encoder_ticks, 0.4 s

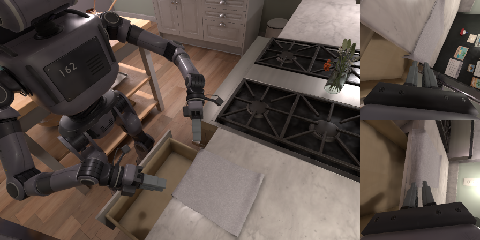R joints 27 29 -28 102 -141 51 -90, 575 -151 949, 72 46 -51, 44 27 86, 16. L joints 54 30 -58 82 81 -40 -118, 587 53 962, 44 -74 -51, 26 -44 86, 16. Torso joints 419. Camera 833 -293 1537, -45 50 -74, 83 55 -13
2355,2375,1724,3205,446,2631,1029,16,2660,2389,1383,2983,2974,1589,710,16,419

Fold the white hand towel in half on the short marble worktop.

2351,2380,1726,3211,448,2632,1029,15,2659,2397,1386,2991,2978,1586,710,16,419
